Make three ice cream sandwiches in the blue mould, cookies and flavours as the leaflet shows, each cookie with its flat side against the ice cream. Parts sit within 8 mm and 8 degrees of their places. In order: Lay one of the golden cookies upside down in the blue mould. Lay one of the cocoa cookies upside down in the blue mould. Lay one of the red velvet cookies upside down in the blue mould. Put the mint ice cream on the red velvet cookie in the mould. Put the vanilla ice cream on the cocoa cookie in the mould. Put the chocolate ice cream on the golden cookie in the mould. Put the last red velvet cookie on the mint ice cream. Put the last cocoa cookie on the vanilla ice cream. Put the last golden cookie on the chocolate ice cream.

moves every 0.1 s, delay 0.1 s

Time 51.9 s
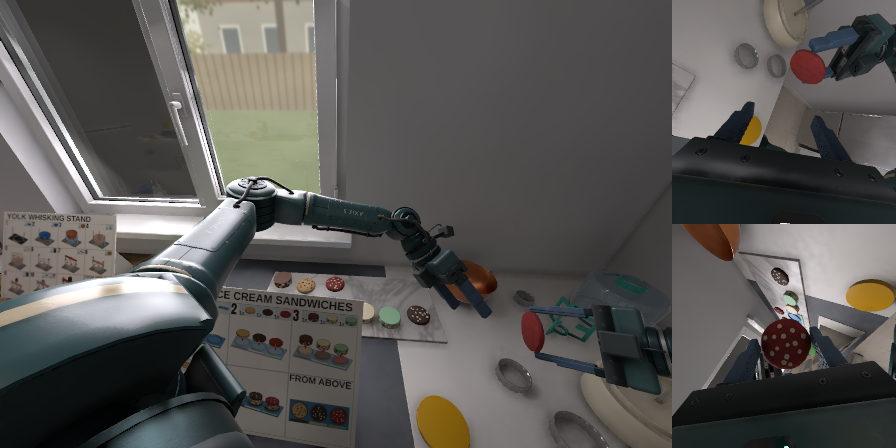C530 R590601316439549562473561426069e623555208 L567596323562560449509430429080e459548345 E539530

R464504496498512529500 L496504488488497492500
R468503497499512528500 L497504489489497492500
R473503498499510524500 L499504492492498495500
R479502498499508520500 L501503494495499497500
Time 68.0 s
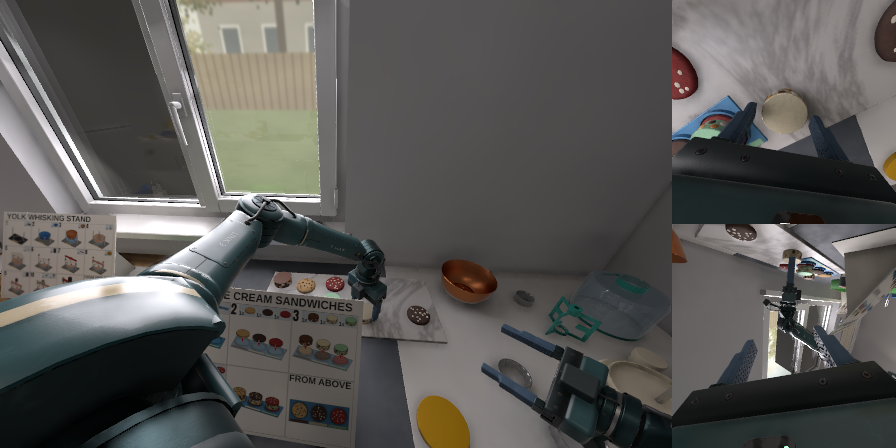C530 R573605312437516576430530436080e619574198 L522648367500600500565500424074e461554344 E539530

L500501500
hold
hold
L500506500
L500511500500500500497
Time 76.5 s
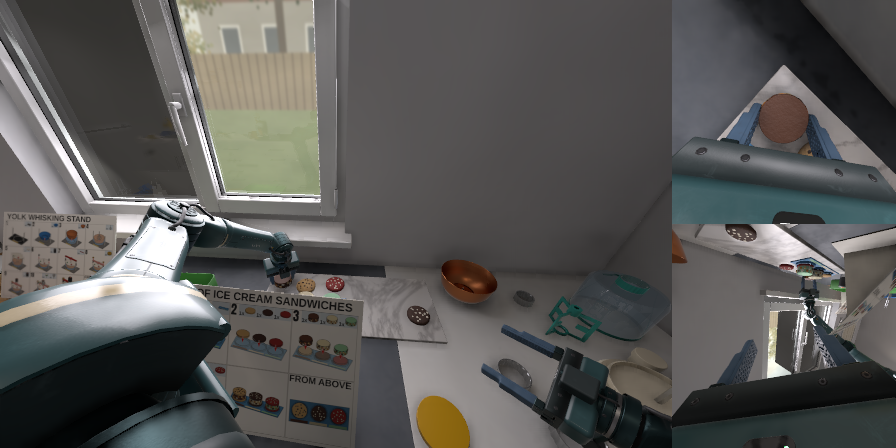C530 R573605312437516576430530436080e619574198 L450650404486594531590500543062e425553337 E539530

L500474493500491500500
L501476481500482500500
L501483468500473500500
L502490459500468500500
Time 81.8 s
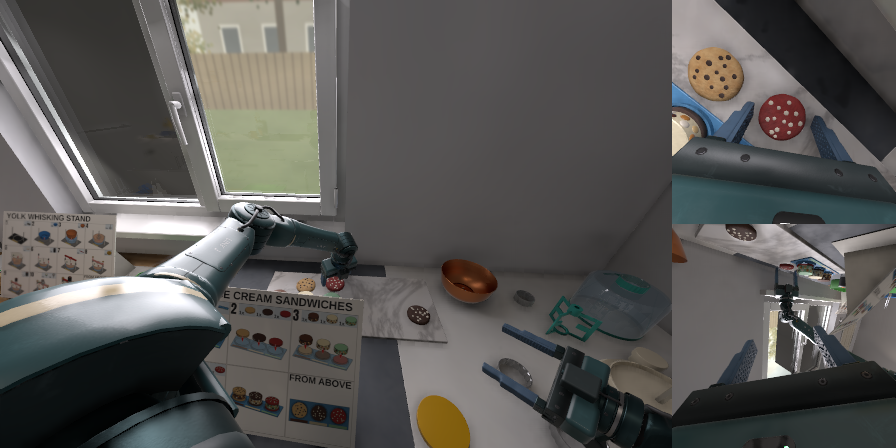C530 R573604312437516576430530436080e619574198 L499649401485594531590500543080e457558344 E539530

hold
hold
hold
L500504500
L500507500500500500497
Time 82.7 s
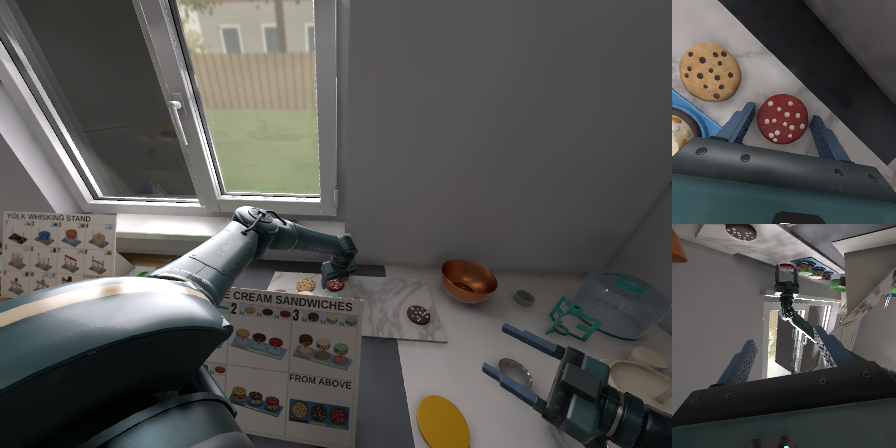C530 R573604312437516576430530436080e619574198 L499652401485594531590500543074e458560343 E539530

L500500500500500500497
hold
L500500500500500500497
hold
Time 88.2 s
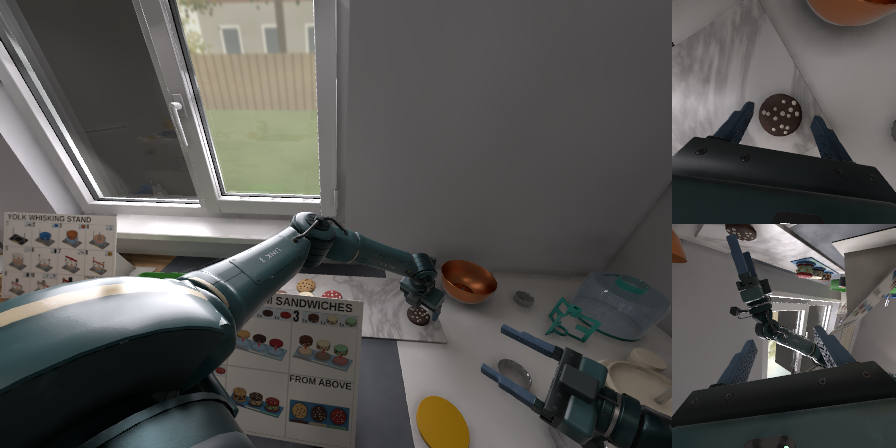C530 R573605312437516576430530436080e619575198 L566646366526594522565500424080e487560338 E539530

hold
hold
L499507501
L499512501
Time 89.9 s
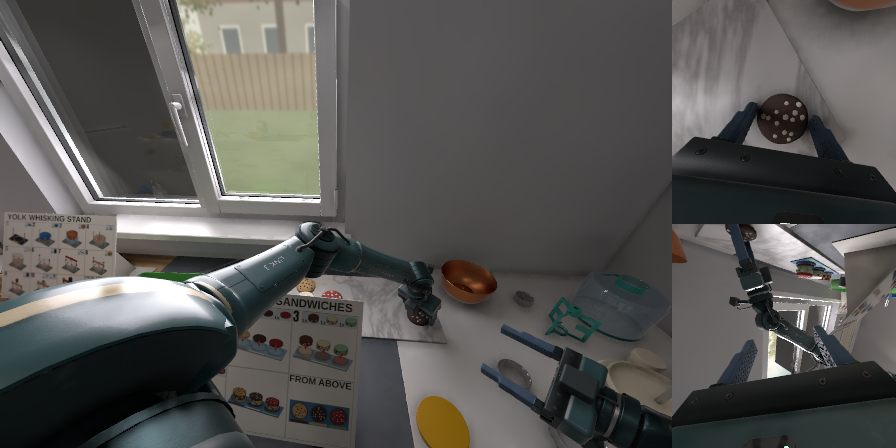C530 R573605312437516576430530436080e619575198 L566653367526594522565500424071e488565336 E539530

L500500500500500500497
hold
L500500500501500500497
hold
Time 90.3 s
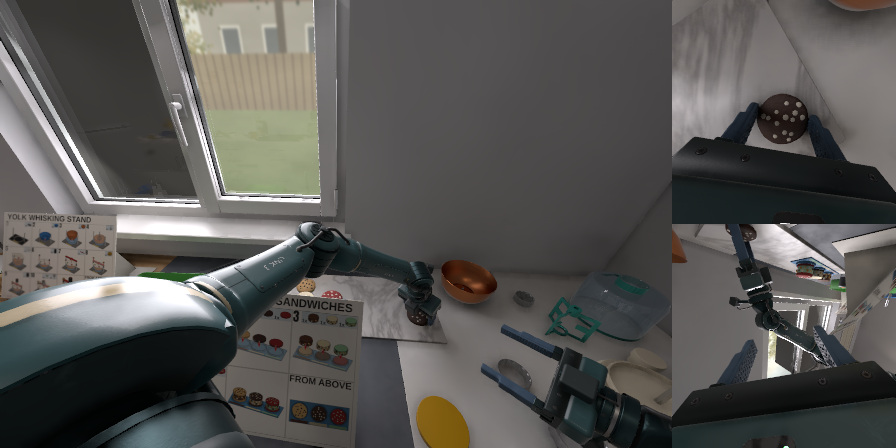C530 R573605312437516576430530436080e619575198 L566653367526594522565500424069e488565336 E539530

L500500500500500500497
hold
L500499500
L500494500
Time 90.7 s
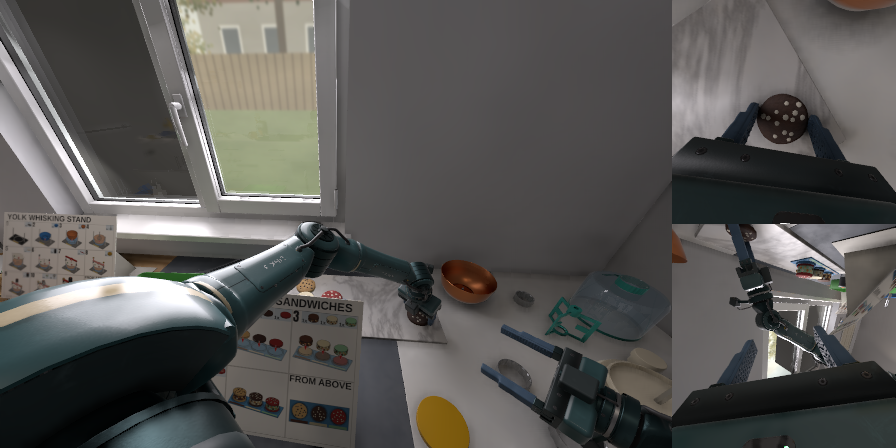C530 R573605312437516576430530436080e619575198 L566653367526594522565500424069e488565336 E539530

L499487500500501500500
L493481501500506500500
L484478502500513500500
L470479503500522500500
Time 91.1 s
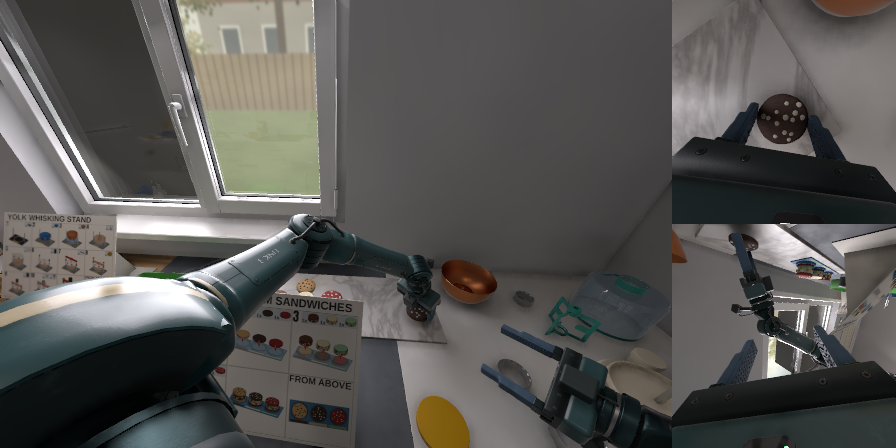C530 R573605312437516576430530436080e619575198 L564646367527594521559500420069e485561338 E539530

L458483503500528500500
L448486504500528500500
L443488504500527500500
L440490504499527500500
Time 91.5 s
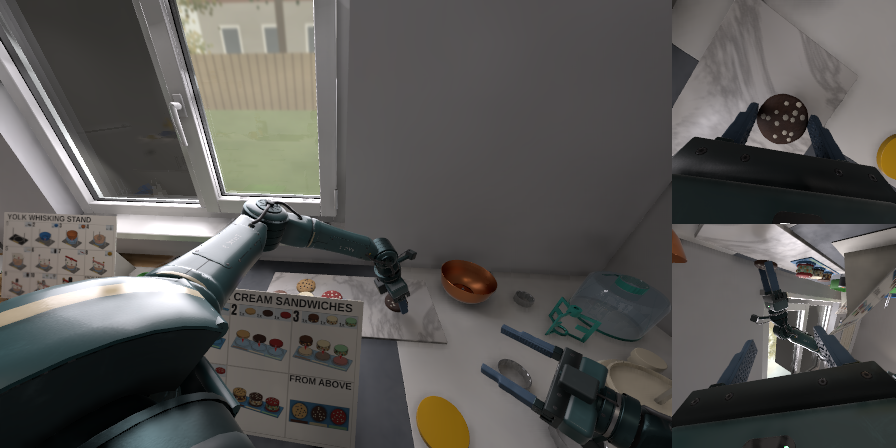C530 R573605312437516576430530436080e619575198 L541638369534594507519501402069e457555344 E539530

L439491504499526501500
L438493505500525501500
L438495505500524500500
L437497504499525500500
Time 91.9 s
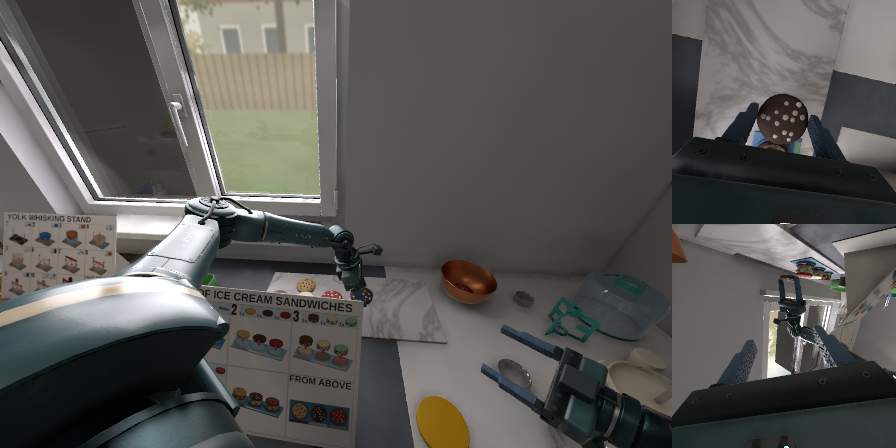C530 R573605312437516576430530436080e619575198 L518635371534594496485501401069e440554342 E539530

L437498504499526501500
L439499505500527501500
L442501504500529500500
L452502504500527500500
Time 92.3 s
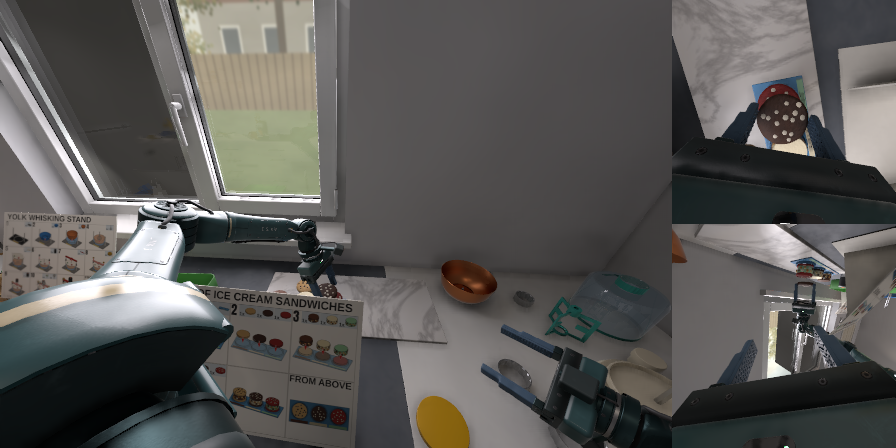C530 R573605312437516576430530436080e619575198 L487634373529594481443500418069e422553335 E539530

L464504503500523501500
L477505502500516501500
L486506501500509500500
L493505501
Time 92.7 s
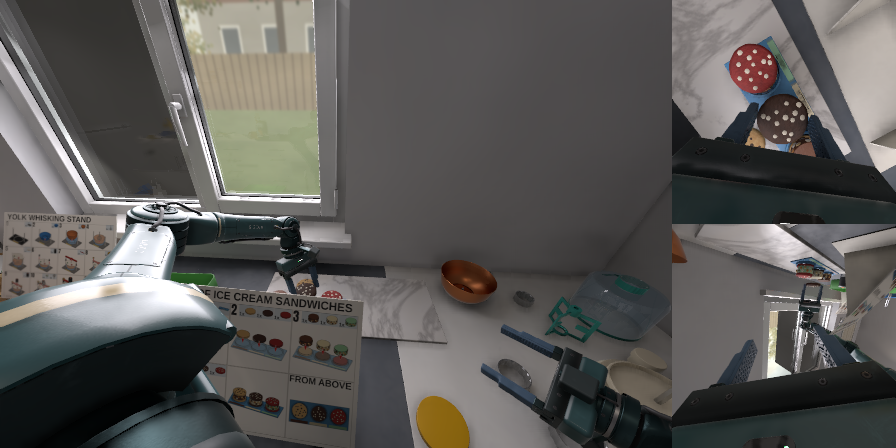C530 R573605312437516576430530436080e619575198 L476636374523594474425500434069e421554334 E539530

L497503500
L500501500500500501500e502497502
L500501500
hold
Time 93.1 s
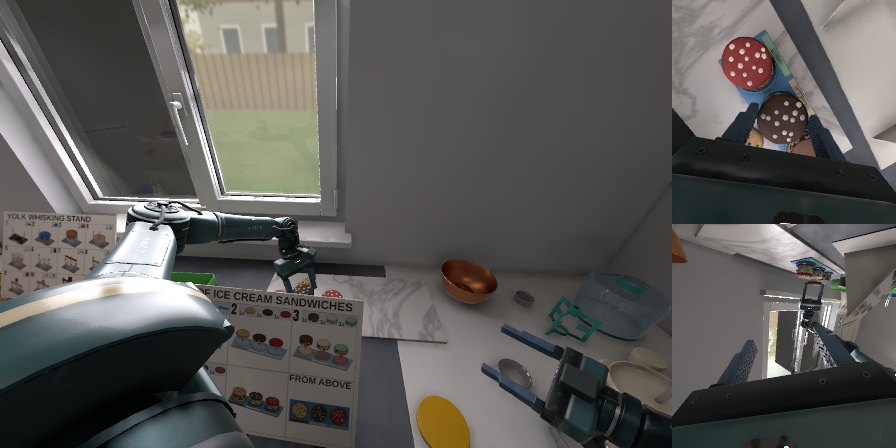C530 R573604312437516576430530436080e619574198 L475636374522594474424500435069e421553335 E539530

hold
hold
hold
L501506499
L501511499
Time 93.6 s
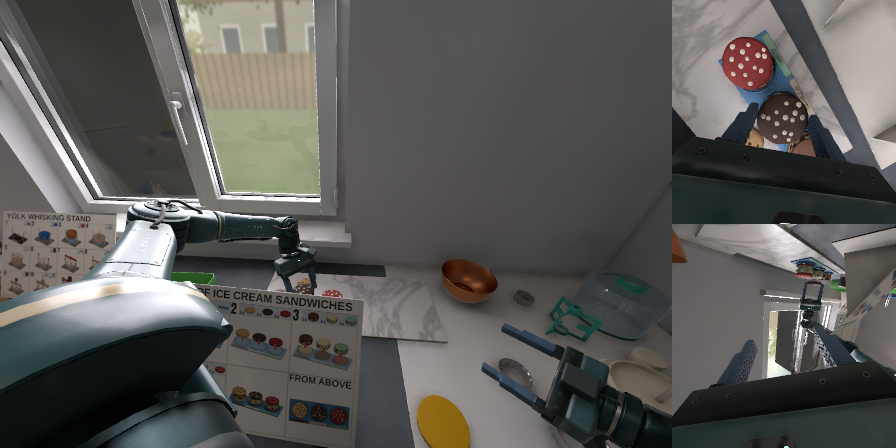C530 R573604312437516576430530436080e619574198 L475636374522594474424500435069e421553335 E539530

L501512499
L500510500500500500511
L500505500
L500502500
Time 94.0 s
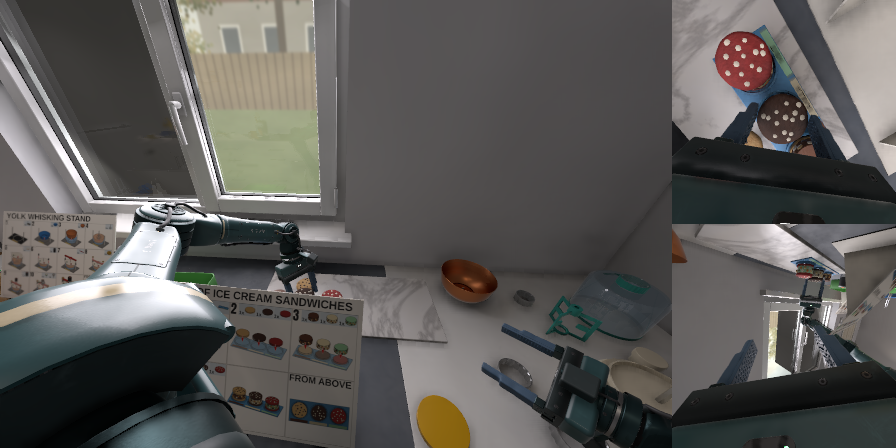C530 R573604312437516576430530436080e619574198 L475641374522594474424500435074e423554335 E539530

hold
hold
hold
L500494500
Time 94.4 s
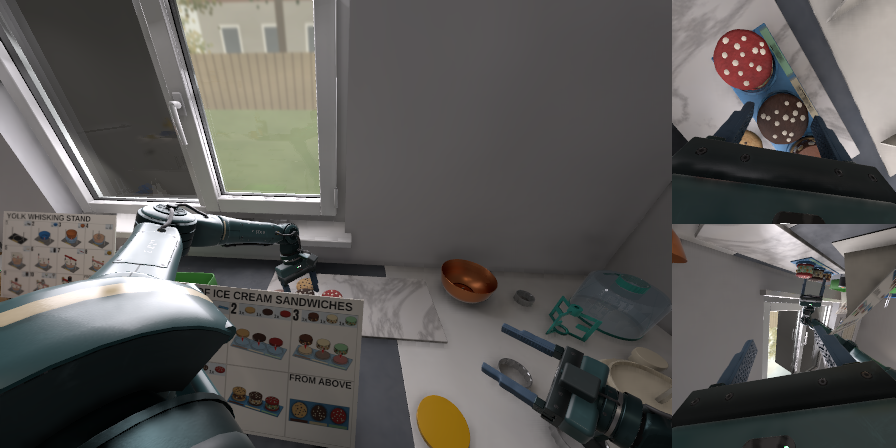C530 R573604312437516576430530436080e619574198 L476641374522594474424500435080e423554336 E539530

L500488500501500500500
L499482503505502502500
L499479509509504506500
L498486521515506511500
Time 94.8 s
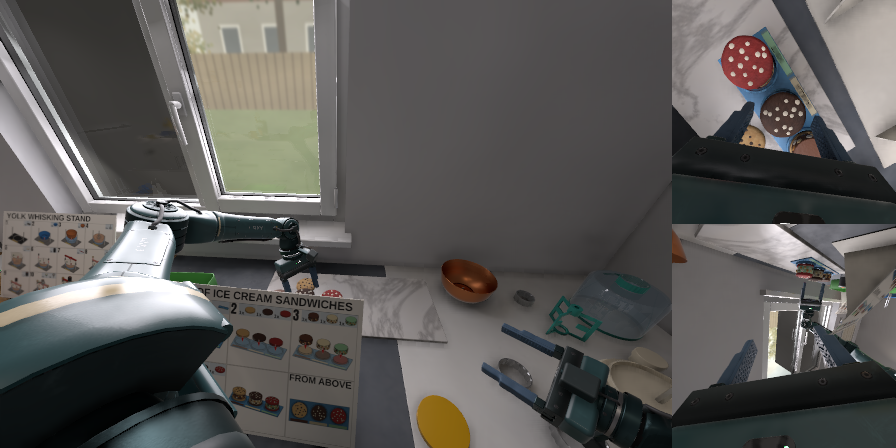C530 R573604312437516576430530436080e619574198 L475635375519596478422501437080e421552335 E539530

L497497532521508514500
L497508538523510515500
L497516540523510515500
L497520533520508513500
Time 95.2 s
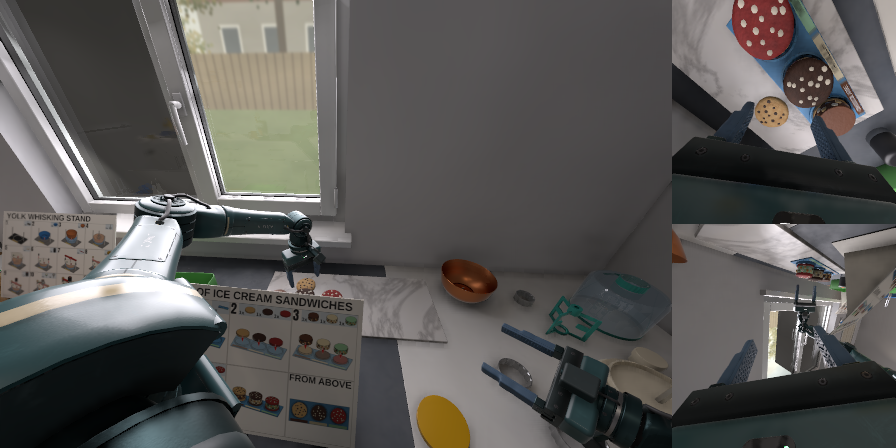C530 R573604312437516576430530436080e619574198 L474637391495599512413502450080e426551338 E539530

L498520524517507511500e518504507
L498517514512505508500
L499513507506503504500
L499508503
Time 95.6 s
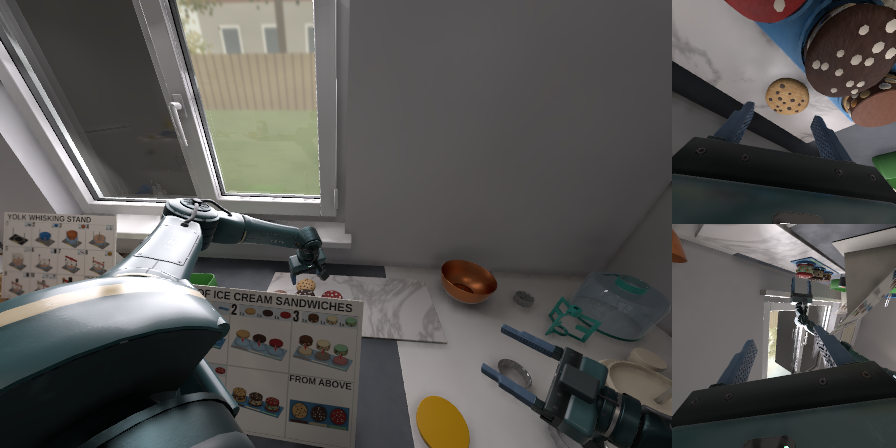C530 R573605312437516576430530436080e619574198 L473644398486594530410500457080e431553340 E539530

L500503501501500500500
L500502500
hold
hold
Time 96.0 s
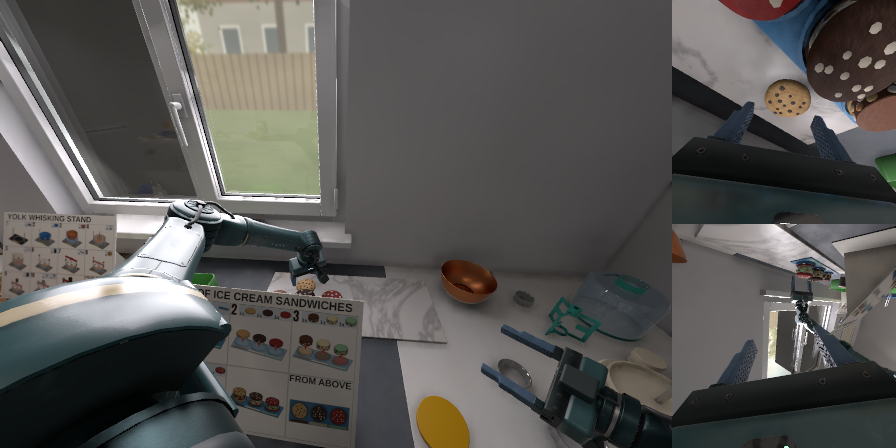C530 R573605312437516576430530436080e619574198 L473646399486594531410500457080e432554340 E539530

hold
L498506501
L497512502
L498512502
L499508501
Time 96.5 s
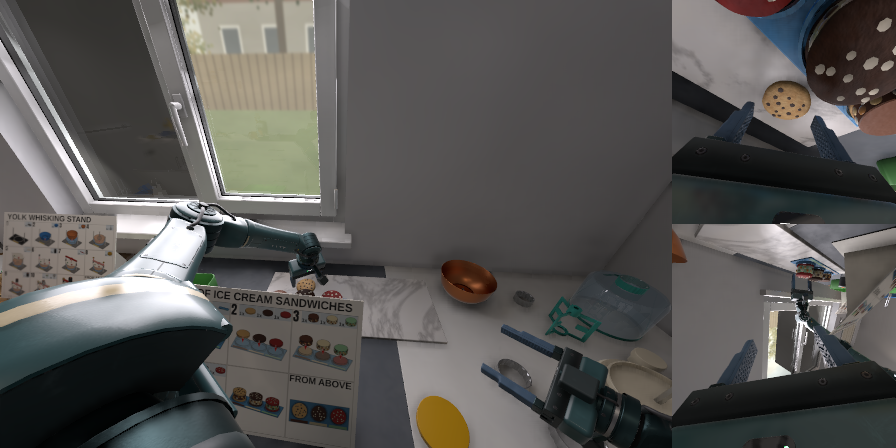C530 R573605312437516576430530436080e619574198 L472648399485594531410500457080e433556340 E539530

L499504500
hold
hold
L501504500
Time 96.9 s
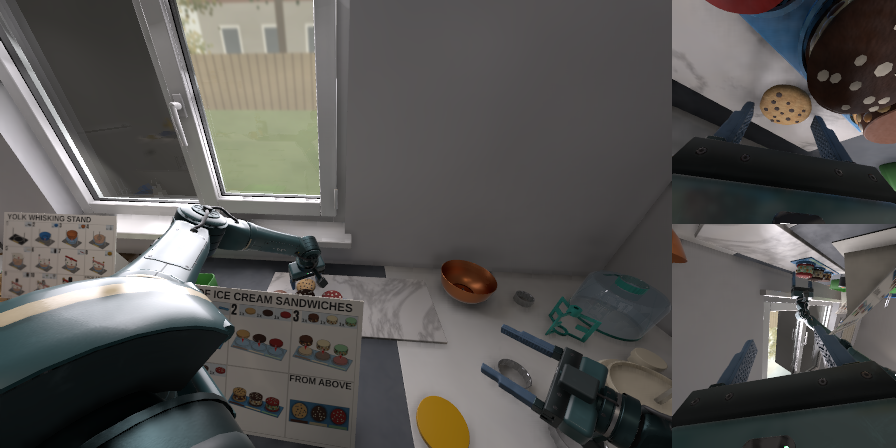C530 R573605312437516576430530436080e619574198 L472651399486594531410500457080e434557340 E539530

L500507500500500500497
L500506500
L500502500500500500497
L500500499500500500497
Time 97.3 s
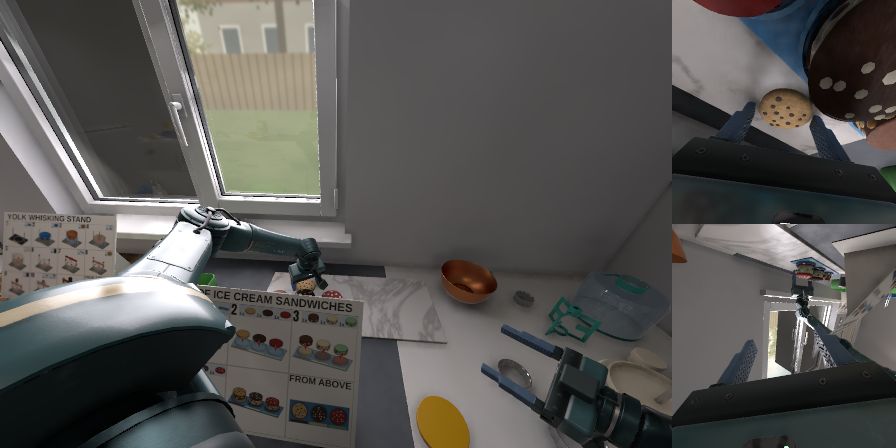C530 R573605312437516576430530436080e619574198 L472653399486594531410500457076e435558340 E539530

L500500500500500500497
L500500500500500500497
L500500500500500500497
L500500500500500500497
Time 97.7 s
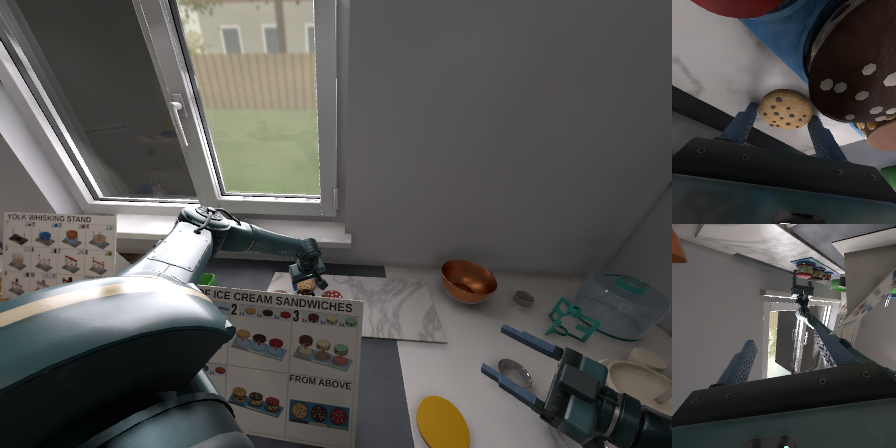C530 R573605312437516576430530436080e619574198 L472653399486594531410500457071e435558340 E539530

L500500500500500500496
L500499500
L500494500
R499501501 L499487500500499500500
